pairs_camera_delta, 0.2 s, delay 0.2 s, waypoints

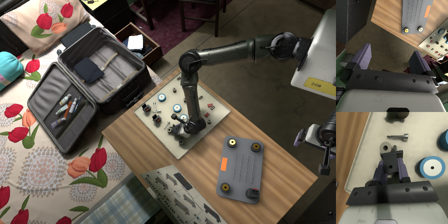R 56 103 1358, -52 20 83, 30 -87 39, 27. L 488 116 795, 15 43 89, -87 -38 33, 94. Base. Camera 1299, -15 -43 -89

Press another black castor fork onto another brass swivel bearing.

R: position x=+16 y=-20 z=-61 rotation rx=-2.6 ry=+1.8 rz=-9.4 grip=-27 | L: position x=-1 y=+0 z=+0 | base forward=+0 left=+0 turn_left=+0.0
